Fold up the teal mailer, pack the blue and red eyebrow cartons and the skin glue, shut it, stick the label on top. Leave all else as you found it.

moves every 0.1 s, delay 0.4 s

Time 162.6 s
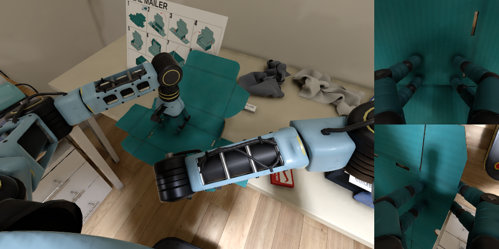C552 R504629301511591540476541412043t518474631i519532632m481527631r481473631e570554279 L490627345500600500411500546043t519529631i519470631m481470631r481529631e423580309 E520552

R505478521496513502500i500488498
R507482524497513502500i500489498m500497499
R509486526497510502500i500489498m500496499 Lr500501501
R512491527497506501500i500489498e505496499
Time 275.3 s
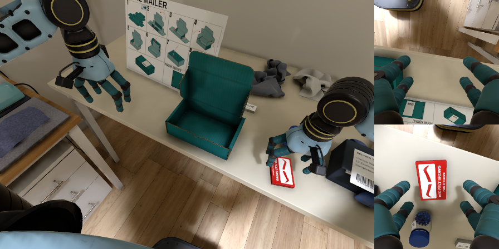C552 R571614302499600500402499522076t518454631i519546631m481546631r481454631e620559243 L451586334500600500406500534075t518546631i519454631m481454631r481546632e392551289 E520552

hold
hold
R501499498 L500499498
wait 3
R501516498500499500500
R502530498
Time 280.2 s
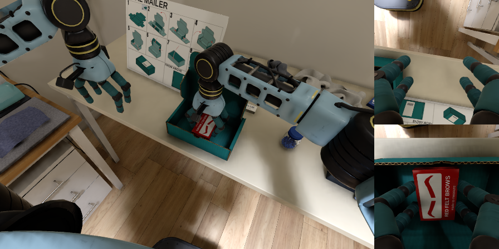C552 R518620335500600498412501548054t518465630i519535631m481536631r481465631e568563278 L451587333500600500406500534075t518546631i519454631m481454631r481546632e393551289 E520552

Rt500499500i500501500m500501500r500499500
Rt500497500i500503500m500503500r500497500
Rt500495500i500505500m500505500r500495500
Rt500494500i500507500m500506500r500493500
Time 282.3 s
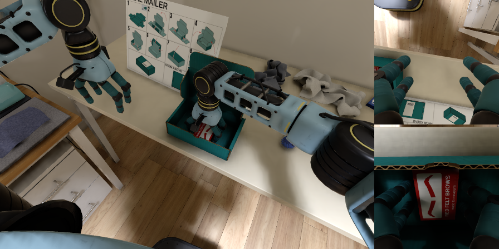C552 R518627336500600500412500548061t519462631i519539631m481540631r481460631e567564278 L451587333500600500406500534075t518546631i519454631m481454631r481546632e392551289 E520552

E380470
Ri500484498r500515498 E372467
E381470
E406476
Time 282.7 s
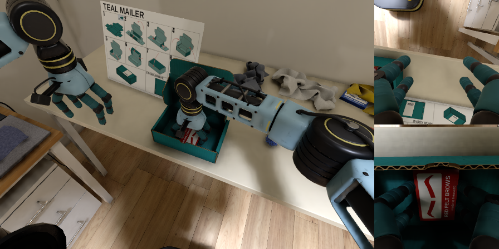C549 R494629336500600500404500528054t519465630i519535631m481535631r481465631e555565289 L430588319500600500401500513075t518546631i519454631m481454631r481546632e382553263 E508549

E442485
hold
hold
hold
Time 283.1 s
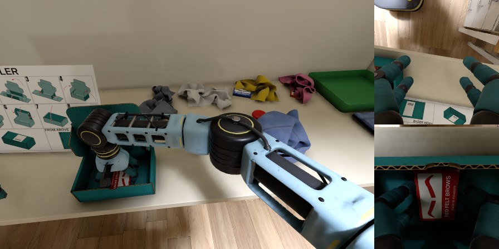C541 R442632316500600500402500478054t519465630i519535631m481536631r481465631e517569305 L394591270500600500407500463075t518546631i519454631m481454631r481546632e379556198 E479541

hold
hold
hold
R502480496t500509499i500488498m500488498r500510499 L521500507
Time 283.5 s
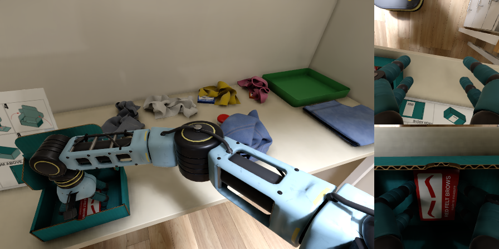C540 R433633310500600500405500468054t519465630i519535631m481536631r481465631e509569306 L390592259500600500411500454075t518546631i519454631m481454631r481546632e382556185 E473540

R504460492t500502500i500499500m500499500r500499500 L540500514
R509445486t500500501i500501500m500501500r500497500 L556499520
R518445481r500498500 L560499521e495501542
R532456479500499500500 L561499521e497500546
R545469480500498500500r500501500 L560499521e499500549
R556483490499497500500 L560499521e504501554
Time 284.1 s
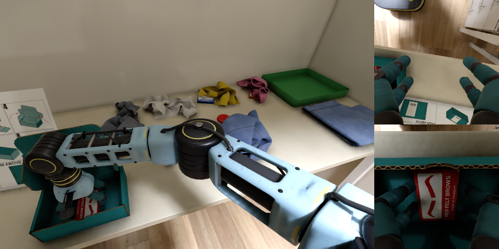C540 R434625308500600500405500468056t519465631i519537631m481537631r481464631e511565308 L397592262500600500411500454075t518546631i519454631m481454631r481546632e382557192 E473540

R562491500499496499500 L557499521e506501552
R564496508499496499500 L542499514e507500539
R564498512499496498500 L523499507e504500520
R564496513499496498500 L508500501e501500506
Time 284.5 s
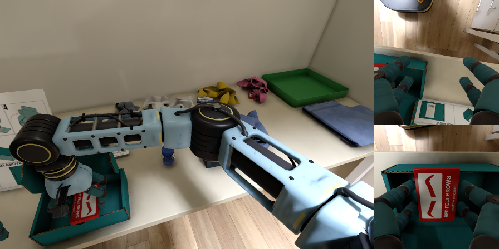C540 R444611301499600501406499467058t519464632i519538631m481538631r481463631e522561316 L417592269499600500411499454075t518546631i519454631m481454631r481546632e381558208 E473540

R563492513500496498500
R562485513500496499500
R560479514500496499500e558490500
R558473514499496498500e555486497
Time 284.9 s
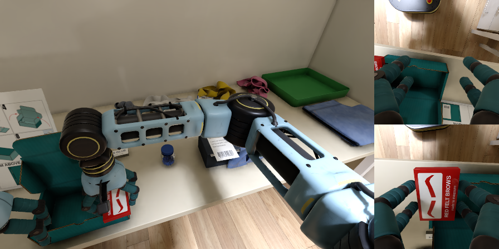C540 R464610304498600500407498463058t519464632i519538631m481538631r481463631e541562322 L429592273499600500411499454075t518546631i519454631m481454631r481546632e382557217 E473540

R556469513499496498500
R554466512499496498500
R551467511500496499500
R536476508500497499500
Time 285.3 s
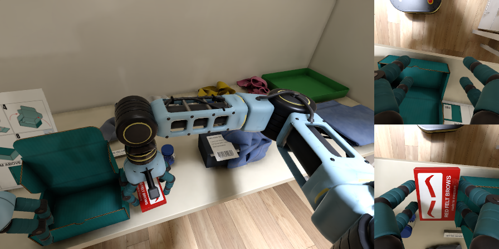C540 R485605309498600501409499459058t519464632i519538631m481538631r481463631e562559323 L429592274500600500411500454075t518546631i519454631m481454631r481546632e382557217 E473540

R520488504
R507496501
hold
hold
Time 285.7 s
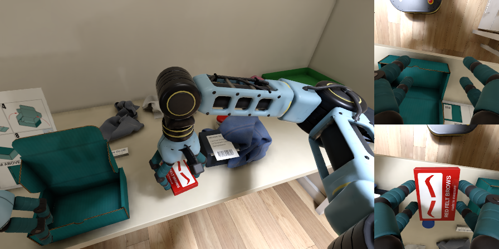C540 R502593313498600500411499454058t519464632i519538631m481538631r481463631e578555319 L429591274500600500411500454075t518546631i519454631m481454631r481546632e382557217 E473540

hold
Rt500505499i500493500m500494500r500506500
Rt500509498i500487499m500488499r500512499
Rt500513497i500481497m500482497r500517497
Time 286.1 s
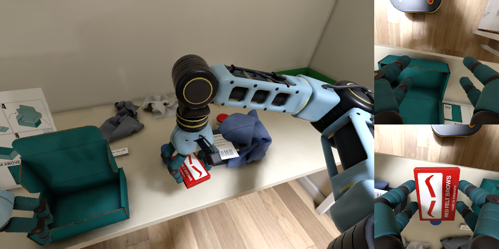C540 R505591314499600500411499454058t519464632i519538631m481538631r481463631e579555319 L429592274500600500411500454075t518546631i519454631m481454631r481546632e382557217 E473540

hold
hold
Ri500481497
hold
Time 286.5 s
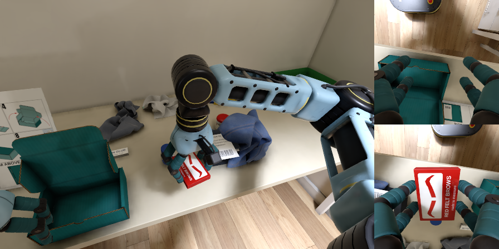C540 R505591314500600500411500454054t519466631i519536631m481536631r481465631e579555319 L429591274500600500411500454075t518546631i519454631m481454631r481546632e382557217 E473540

hold
R481507493500501500500 L481499493
R462515487500503500500 L461499487
R446521482500504500500 L445500482
R440523480500505500500 L443500481e496497452
R439522481500504500500 L460500485
R439521484501504501500
